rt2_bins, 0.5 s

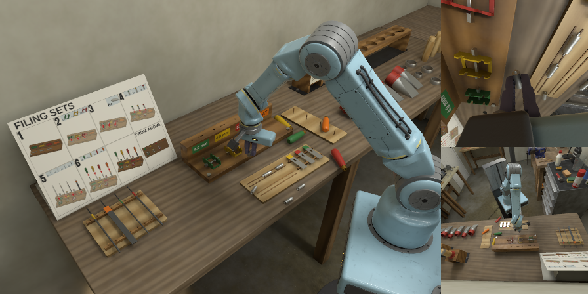R 534 -97 65, 0 0 -100, -100 3 0, 11. Camera 260 765 819, 31 -71 -63, -92 -39 -1

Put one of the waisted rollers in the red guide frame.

0 152 55 135 128 129 59 255
